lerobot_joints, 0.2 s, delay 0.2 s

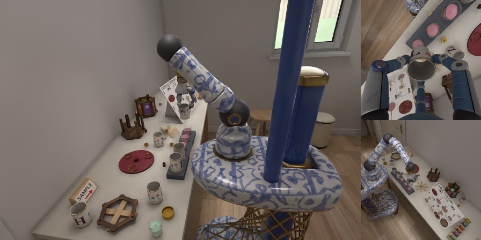R joints 1 42 -72 108 46 66 -105, 319 -335 1032, 1 2 -100, 97 25 2, 52, tips 0 -33 146, 30 17 147, -30 18 146. Torso joints 595. Base. Camera 108 698 1491, 20 -87 -46, -98 -18 -8
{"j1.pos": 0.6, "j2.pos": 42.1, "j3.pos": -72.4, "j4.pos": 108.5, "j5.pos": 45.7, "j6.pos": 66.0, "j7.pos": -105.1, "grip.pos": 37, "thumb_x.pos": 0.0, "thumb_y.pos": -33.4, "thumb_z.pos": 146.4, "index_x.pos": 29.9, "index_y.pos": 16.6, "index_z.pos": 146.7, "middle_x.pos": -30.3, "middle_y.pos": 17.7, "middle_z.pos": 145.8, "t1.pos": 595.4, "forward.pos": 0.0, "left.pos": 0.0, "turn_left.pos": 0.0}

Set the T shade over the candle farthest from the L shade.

{"j1.pos": 0.8, "j2.pos": 42.4, "j3.pos": -71.6, "j4.pos": 109.1, "j5.pos": 46.3, "j6.pos": 65.1, "j7.pos": -105.4, "grip.pos": 27, "thumb_x.pos": 0.0, "thumb_y.pos": -26.9, "thumb_z.pos": 144.4, "index_x.pos": 20.9, "index_y.pos": 12.6, "index_z.pos": 143.7, "middle_x.pos": -22.3, "middle_y.pos": 11.7, "middle_z.pos": 143.8, "t1.pos": 595.4, "forward.pos": 0.0, "left.pos": 0.0, "turn_left.pos": 0.0}
